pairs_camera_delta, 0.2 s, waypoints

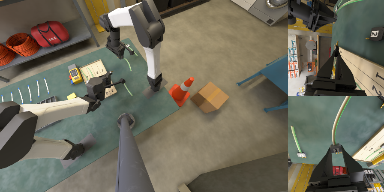R -166 -289 703, -23 30 93, -44 81 -37, 31. L -225 -141 620, -18 -74 65, 6 65 76, 9. Camera 619, 0 -36 -93

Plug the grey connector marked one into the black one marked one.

R: position x=+5 y=+26 z=-21 rotation rx=-4.8 ry=-6.5 rz=-12.7 grip=-10 | L: position x=+0 y=+0 z=+0 rotation rx=+0.0 ry=-0.1 rz=+0.0 grip=-9
